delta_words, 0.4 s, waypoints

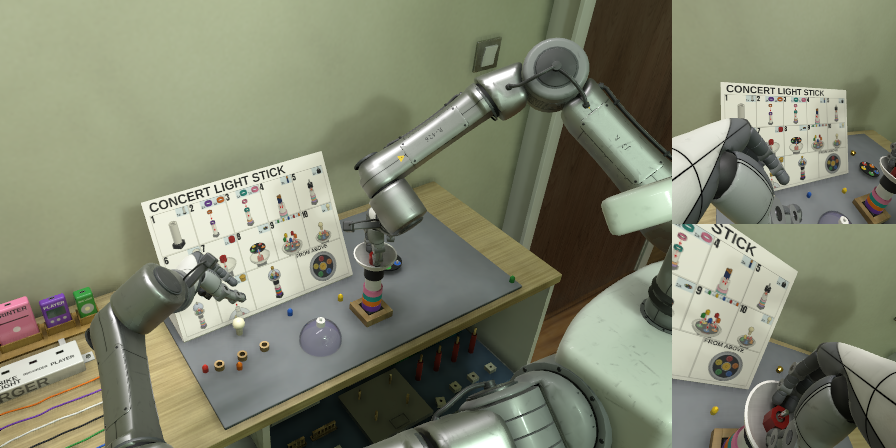R 102 807 1004, 0 100 7, -5 -7 100, 25, tips 15 29 134, 26 71 136, 7 71 135, -11 45 64. L -157 740 815, 62 71 33, 46 0 -89, 13, tips 15 -30 134, 16 -71 135, 7 -47 80, -11 -43 71. Base. Camera 986, 2 59 81, 100 -3 0

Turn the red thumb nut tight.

R close 9t501505500i500494500m500494501r500499507 L right 0 close 1t500500500i500501500m500500500r500500500 B500500500
